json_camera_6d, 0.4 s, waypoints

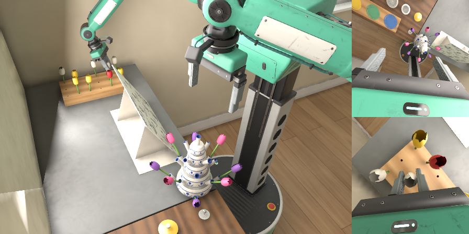R -345 -256 1629, 36 73 58, -12 66 -74, 26. L 82 -53 703, -3 73 69, -68 -52 52, 110. Base. Camera 1862, 2 -73 -69
{"right": {"position": [-0.345, -0.256, 1.629], "rotation": [0.926, -0.194, -0.325, -0.124, 0.657, -0.744], "gripper": 0.026}, "left": {"position": [0.082, -0.053, 0.703], "rotation": [-0.735, 0.452, -0.506, -0.678, -0.519, 0.521], "gripper": 0.110}, "base": [0.000, 0.000, 0.000]}

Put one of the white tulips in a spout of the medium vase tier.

{"right": {"position": [-0.332, -0.302, 1.579], "rotation": [0.929, -0.188, -0.319, -0.123, 0.655, -0.746], "gripper": 0.022}, "left": {"position": [0.083, -0.053, 0.702], "rotation": [-0.735, 0.451, -0.507, -0.678, -0.520, 0.520], "gripper": 0.110}, "base": [0.000, 0.000, 0.000]}
